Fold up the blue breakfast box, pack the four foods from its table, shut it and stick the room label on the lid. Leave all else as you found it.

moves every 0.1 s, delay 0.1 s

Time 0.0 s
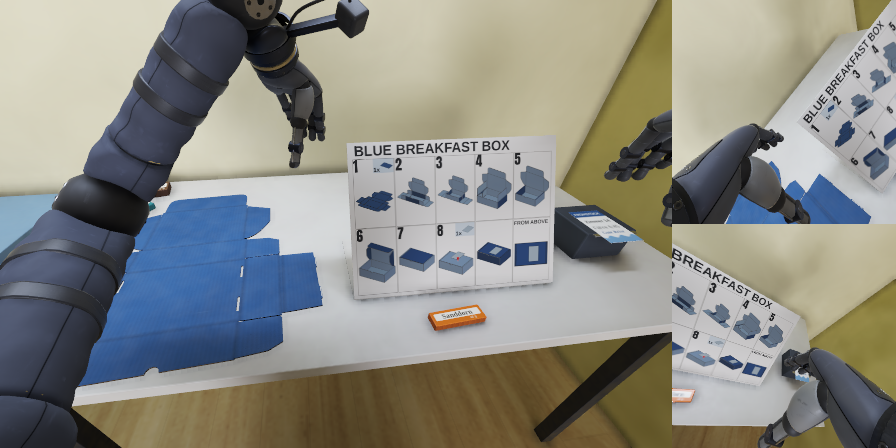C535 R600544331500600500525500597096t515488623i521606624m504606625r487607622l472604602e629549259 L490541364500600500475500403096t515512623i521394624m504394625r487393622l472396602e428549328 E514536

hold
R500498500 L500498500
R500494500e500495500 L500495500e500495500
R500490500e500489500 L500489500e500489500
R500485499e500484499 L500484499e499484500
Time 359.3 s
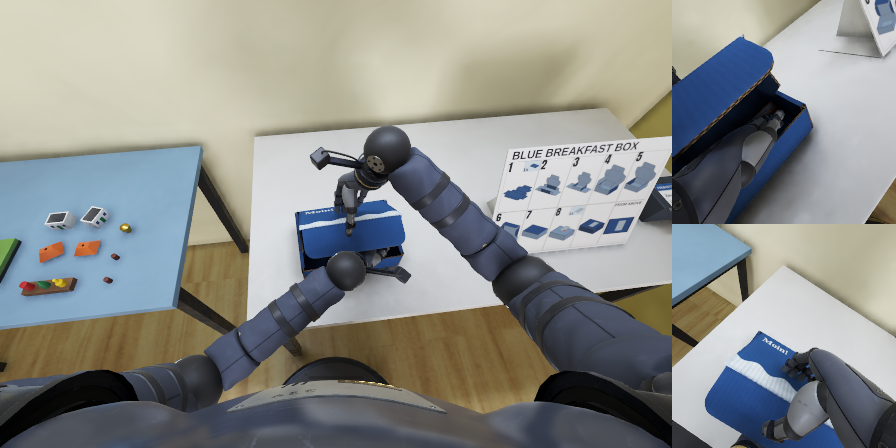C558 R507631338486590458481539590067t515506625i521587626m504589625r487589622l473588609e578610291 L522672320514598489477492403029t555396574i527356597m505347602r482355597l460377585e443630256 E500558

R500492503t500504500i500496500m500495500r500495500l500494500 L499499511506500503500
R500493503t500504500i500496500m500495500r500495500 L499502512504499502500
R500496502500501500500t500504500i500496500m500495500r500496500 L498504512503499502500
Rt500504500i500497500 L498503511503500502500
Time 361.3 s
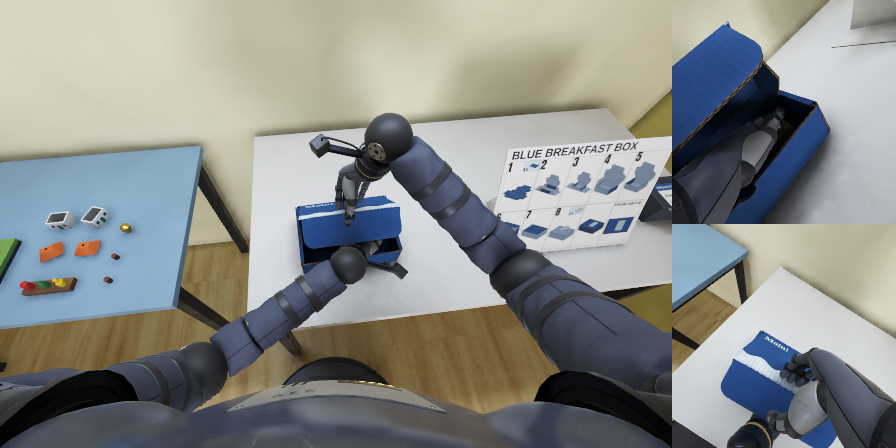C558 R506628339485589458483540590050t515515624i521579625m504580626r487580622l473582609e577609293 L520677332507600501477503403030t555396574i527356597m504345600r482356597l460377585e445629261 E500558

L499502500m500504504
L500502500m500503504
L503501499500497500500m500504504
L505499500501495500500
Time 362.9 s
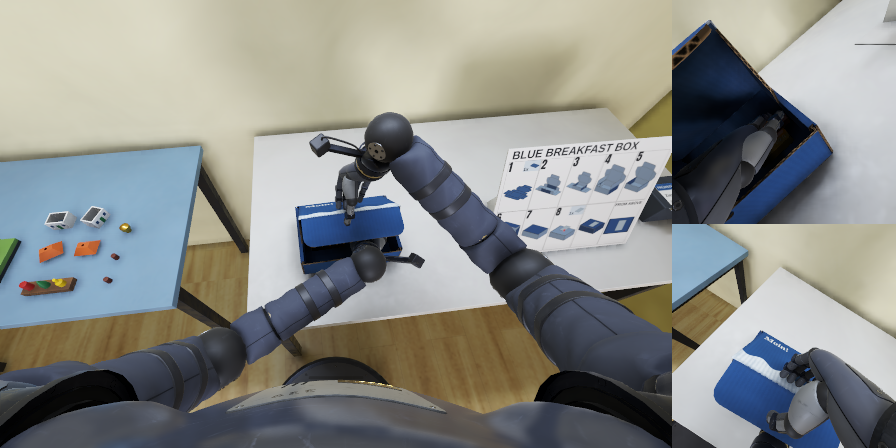C558 R506628339485589458483540590050t515515624i521579625m504580626r487580622l473582609e577609293 L526678336507600503495504400030t555396574i527356596m505347602r482354597l460377585e452627266 E500558

L499500499i499501502
L498500498r501500500
L497500496499501501500
L496500495r500501500
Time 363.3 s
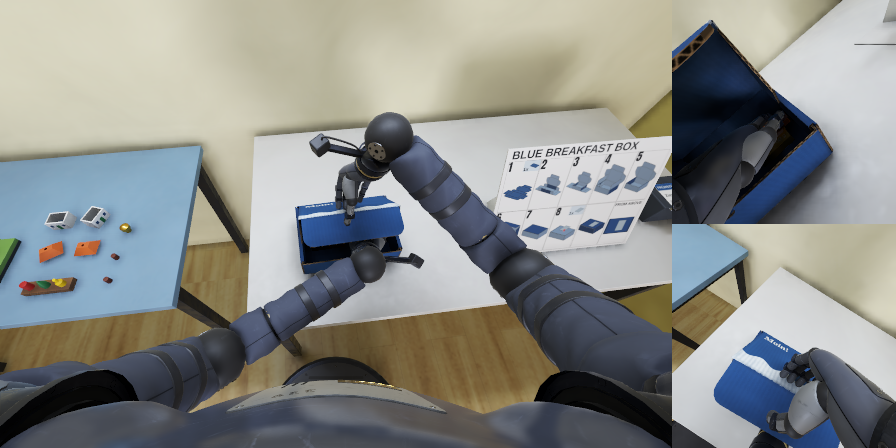C558 R506628339485589458483540590050t515515624i521579625m504580626r487580622l473582609e576609293 L525678336507600503495504400030t555396574i527356597m505347602r483354597l460377585e451627266 E500558

L495501494500501501500
L495501494r499500499
L495501495499501501500r499499498
L495501495
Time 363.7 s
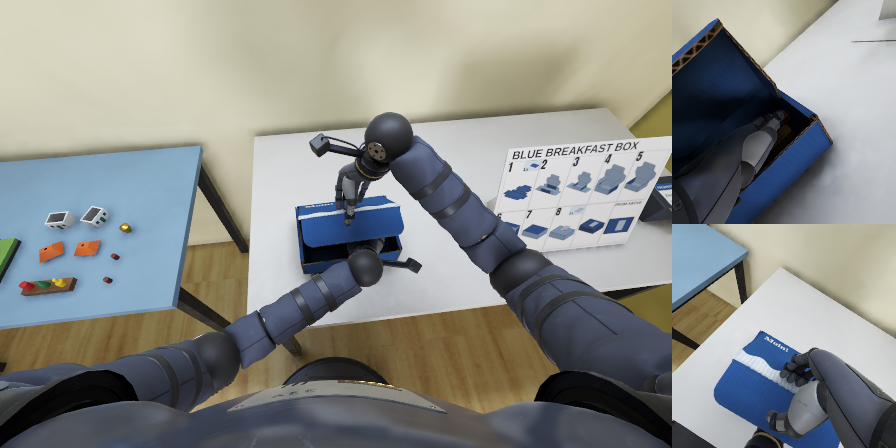C558 R506628339485589458483540590050t515515624i521579625m504580626r487580622l473582609e576609293 L523678333505600504493504400029t555396574i526357597m505347602r483356599l460377585e449628264 E500558

L495501495499501500500
L495501494499501500500i501500500r498499497
L495501494499501501500r498499497
L496501495499501501500r499499496
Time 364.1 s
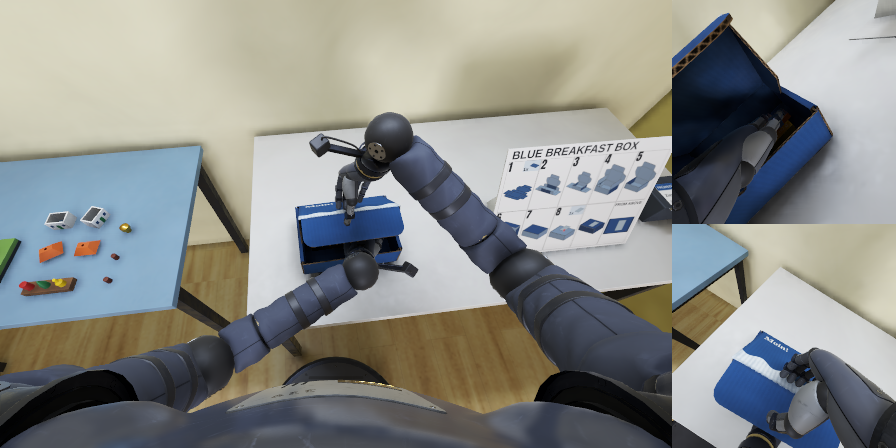C558 R506628339485589458483540590050t515515624i521579625m504580626r487580622l473582609e576609293 L521678331505600503491503400030t555396574i527356596m505347602r482356599l460377585e447629263 E500558

L496500495i500501501r499498495
L496500496499501500500m499500500r500498496
L497501497r501500501
hold
